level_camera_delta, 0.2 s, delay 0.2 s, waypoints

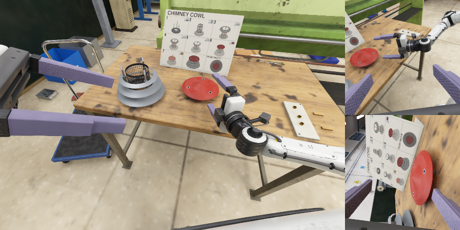R 164 368 436, -16 17 97, 3 99 -17, 128. L -114 177 188, 79 52 31, 41 -8 -91, 128. Base. Camera 475, 0 76 65, 100 0 0

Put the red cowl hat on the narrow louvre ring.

R500510510500499499500 L499500500 B499500500
